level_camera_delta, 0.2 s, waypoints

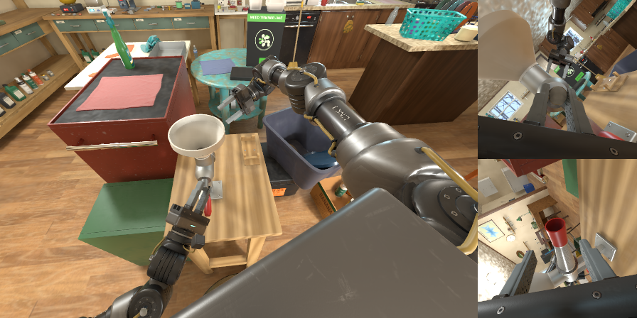R -55 416 588, -78 34 -53, 38 92 4, 62. L -103 449 271, 35 -25 90, 49 87 5, 23. Base. Head -28 50. Camera 607, 0 76 65, 100 0 0

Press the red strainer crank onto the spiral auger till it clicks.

R500500500500500500500 L500500494500499500477 B500500500
